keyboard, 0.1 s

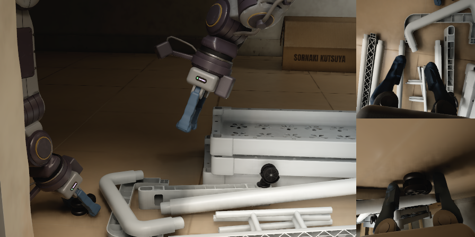R -187 424 893, 36 80 47, -80 1 60, 54. L 18 235 815, -36 93 -8, 25 18 95, 31. Base. Camera 442, 0 27 96, 100 0 0

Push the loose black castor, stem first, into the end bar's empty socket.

R> x40
